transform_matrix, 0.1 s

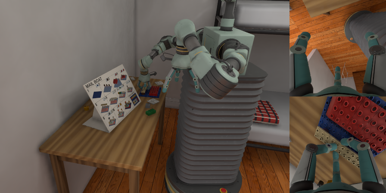R 434 -387 35, -5 -34 -94, 18 92 -35, 21, tips 0 -11 139, 21 5 145, -22 5 145. L 299 288 343, 0 0 -100, 0 -100 0, 142, tips 0 82 147, 71 -41 147, -71 -41 147. Base. Camera 482 1143 714, -3 -90 -44, -100 2 2
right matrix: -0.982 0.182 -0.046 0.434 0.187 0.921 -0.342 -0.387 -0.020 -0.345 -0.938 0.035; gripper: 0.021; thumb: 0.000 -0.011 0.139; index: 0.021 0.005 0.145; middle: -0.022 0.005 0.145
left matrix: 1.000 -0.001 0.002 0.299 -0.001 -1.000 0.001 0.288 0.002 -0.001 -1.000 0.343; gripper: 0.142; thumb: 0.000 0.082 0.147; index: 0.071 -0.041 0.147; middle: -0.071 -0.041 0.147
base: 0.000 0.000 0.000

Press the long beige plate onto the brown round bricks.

right matrix: -0.982 0.180 -0.056 0.432 0.189 0.924 -0.332 -0.388 -0.008 -0.337 -0.942 0.036; gripper: 0.006; thumb: 0.000 -0.015 0.144; index: 0.009 0.006 0.142; middle: -0.011 0.006 0.142
left matrix: 1.000 -0.001 0.001 0.300 -0.001 -1.000 0.003 0.287 0.001 -0.003 -1.000 0.343
